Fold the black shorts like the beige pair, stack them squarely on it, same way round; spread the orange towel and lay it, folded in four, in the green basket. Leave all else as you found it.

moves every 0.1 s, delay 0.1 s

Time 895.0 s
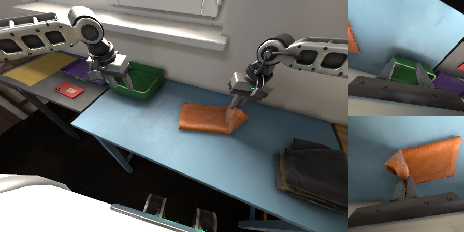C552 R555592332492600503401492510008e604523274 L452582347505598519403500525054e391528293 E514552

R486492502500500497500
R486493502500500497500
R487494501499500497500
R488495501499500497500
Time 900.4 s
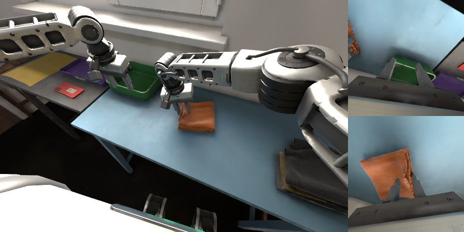C552 R510607337527596499404526512030e547533292 L452582347505598519403500525054e391528293 E514552

R489501502501500510500
R489501501501500511500
R489499501502500511500
R490496502502500511500
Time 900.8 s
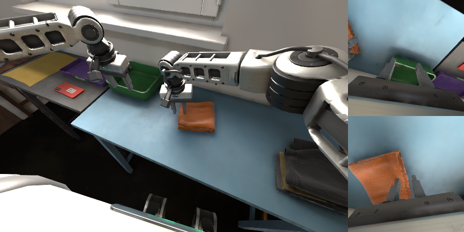C552 R506607337512599501402512513030e551533292 L452582347505598519403500525054e391528293 E514552

R491489502502500511500
R494481501502500510500
R502475500502500508500e521483500
R508473499501500506500e523482498 Le500498499
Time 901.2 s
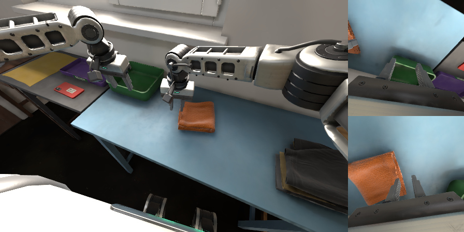C552 R503601338497600504401496513030e558531292 L452582347505598519403500525054e391528293 E514552

R514474498501501504500
R516477497502501504500
R518481496502502503500
R519485495501503502500
